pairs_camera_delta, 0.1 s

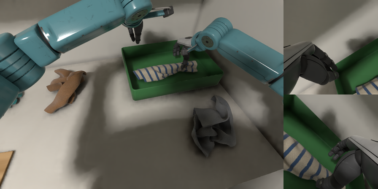R 170 -159 618, -3 52 85, -25 -83 50, 64, tips 15 7 124, 21 86 125, 4 87 125. L -19 -207 507, 10 43 90, 31 84 -44, 2, tips 15 -38 124, 21 -56 126, 4 -55 125. Base. Head 0 52. Camera 455, 0 -62 -78

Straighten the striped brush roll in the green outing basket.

R: position x=+0 y=+0 z=+0 rotation rx=-0.1 ry=-0.1 rz=+0.0 grip=+1 thumb thumb_x=+0 thumb_y=+0 thumb_z=+0 index index_x=+0 index_y=+0 index_z=+0 middle middle_x=+0 middle_y=+0 middle_z=+0 | L: position x=+0 y=+1 z=+1 rotation rx=-0.1 ry=+0.0 rz=+0.0 thumb thumb_x=+0 thumb_y=+0 thumb_z=+0 index index_x=+0 index_y=+0 index_z=+0 middle middle_x=+0 middle_y=+0 middle_z=+0 | base forward=+0 left=+0 turn_left=+0.0
